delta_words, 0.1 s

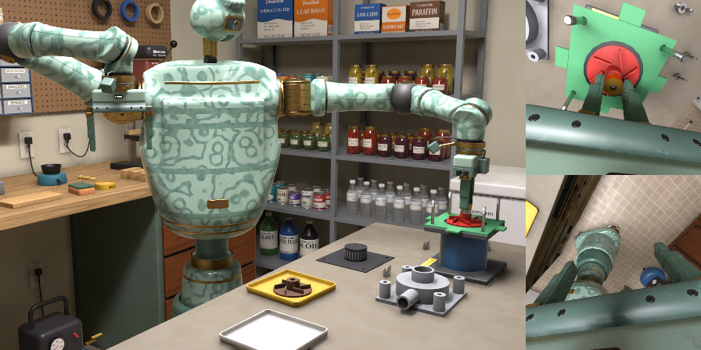R -314 161 1288, 0 100 0, -98 0 -22, 110. L 496 321 1399, -1 100 1, 54 0 84, 26. Base. Camera 493, 0 18 98, 100 0 0

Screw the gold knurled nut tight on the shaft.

R away 1 L up 1 tipaway 0 open 15 B500500500
